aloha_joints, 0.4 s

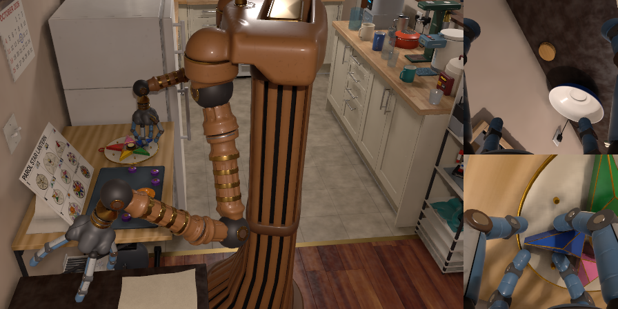R joints 77 58 -108 101 56 -82 29, 561 -412 26, -2 1 -100, 100 4 -2, 58, tips 0 -38 178, 39 -2 179, -2 40 178, -36 0 178. L joints -49 -23 101 132 41 -101 8, 413 626 246, 52 12 -85, -69 -53 -50, 195, tips 0 110 179, 110 0 179, 0 -110 179, -110 0 179. Torso joints 543. Base. Camera -169 1426 1192, 13 -83 -55, -99 -16 0
[-0.864, -0.408, 1.766, 2.309, 0.710, -1.765, 0.143, 1.00, 0.000, 0.110, 0.179, 0.110, 0.000, 0.179, 0.000, -0.110, 0.179, -0.110, 0.000, 0.179, 1.349, 1.018, -1.877, 1.767, 0.975, -1.429, 0.515, 0.30, 0.000, -0.038, 0.178, 0.039, -0.002, 0.179, -0.002, 0.040, 0.178, -0.036, 0.000, 0.178, 0.543, 0.000, 0.000, 0.000]

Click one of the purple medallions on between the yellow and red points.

[-0.862, -0.407, 1.766, 2.309, 0.711, -1.765, 0.142, 1.00, 0.000, 0.110, 0.179, 0.110, 0.000, 0.179, 0.000, -0.110, 0.179, -0.110, 0.000, 0.179, 1.388, 1.043, -1.882, 1.944, 0.895, -1.459, 0.589, 0.34, 0.000, -0.043, 0.178, 0.043, 0.000, 0.179, -0.001, 0.044, 0.179, -0.042, 0.000, 0.178, 0.543, 0.000, 0.000, 0.000]
